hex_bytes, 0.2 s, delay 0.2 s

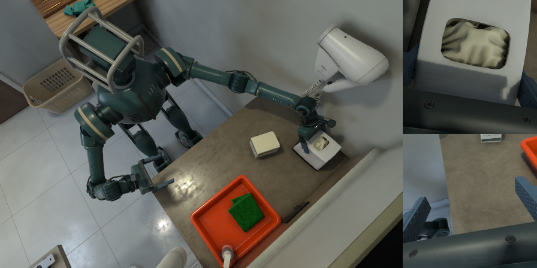R -244 852 190, 78 42 46, 52 -3 -85, 110. L 407 952 316, 38 81 -45, -76 -1 -65, 105. Base. Camera 1047, -10 92 37, 99 11 0

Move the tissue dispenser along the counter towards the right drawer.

8008008008008008000008318477B68008008002E9800800800
